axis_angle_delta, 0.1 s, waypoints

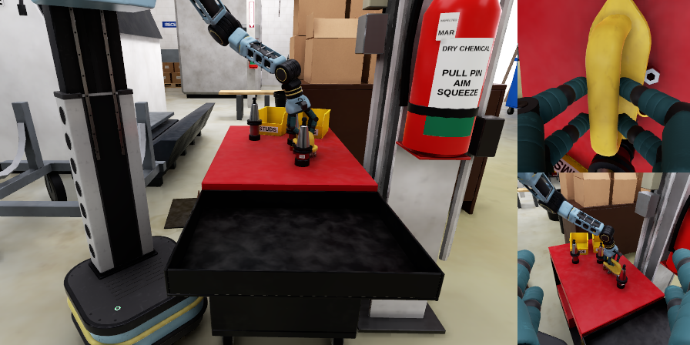R 446 -69 1200, -28 94 -18, 95 30 7, 112, tips 19 -66 131, 19 66 131, -19 66 131, -19 -66 131. L 340 550 757, 17 27 -95, -51 -80 -32, 19, tips 19 16 130, 19 -19 131, -19 -18 131, -19 17 130. Camera 1034 -347 1022, -68 65 -35, 69 72 0

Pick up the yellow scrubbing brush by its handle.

right position: 0.0 0.0 -0.1; rotation: 0.05 -0.85 -0.53 0.1
left position: -3.7 -4.6 0.0; rotation: -0.10 0.06 0.99 14.1; gripper: 0.5; thumb: 0.0 -1.4 -0.5; index: 0.0 2.4 -1.1; middle: 0.0 2.2 -1.0; ring: 0.0 -2.1 -1.0
